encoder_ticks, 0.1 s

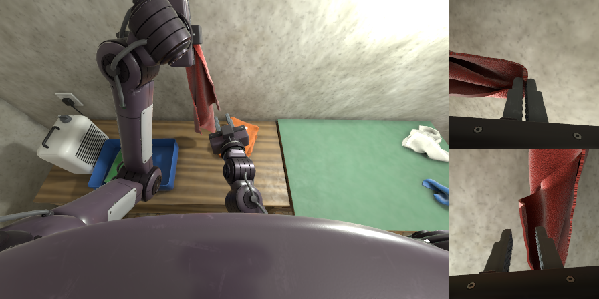R joints -19 -1 -41 123 30 -20 -27, 487 8 342, 96 22 -17, -24 97 -11, 28. L joints 37 1 -15 122 -43 -99 -33, 577 92 557, 89 0 -45, 45 0 89, 3. Torso joints 845. Base. Head 0 60. Camera 121 0 779, 50 0 -87, 0 -100 0
1829,2036,1582,3444,2387,1819,1737,28,2469,2055,1872,3438,1558,922,1672,3,845,0,0,2048,2047,2731

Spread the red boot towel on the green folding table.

1829,2037,1582,3444,2387,1819,1737,28,2469,2058,1870,3439,1557,925,1675,0,846,0,0,2048,2048,2731
